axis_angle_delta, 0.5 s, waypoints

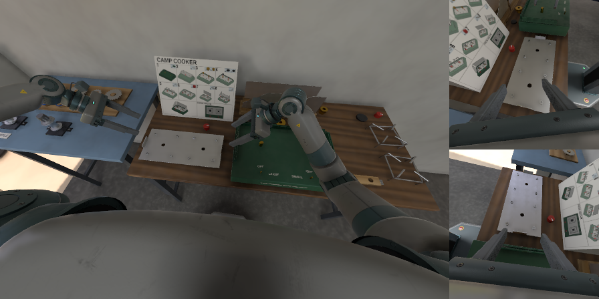R 496 22 169, 4 62 -78, 100 1 7, 84. L 488 445 177, 20 -63 -75, -93 -36 6, 89. Base. Head 8 60. Camera 120 11 692, 49 7 -87, 14 -99 0

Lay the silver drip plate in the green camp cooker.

right position: 0.4 6.1 -6.6; rotation: -0.87 0.49 -0.08 7.4
left position: 0.7 6.6 -6.9; rotation: -0.29 -0.20 -0.93 20.9; gripper: 8.4
base: 0.0 0.0 0.0
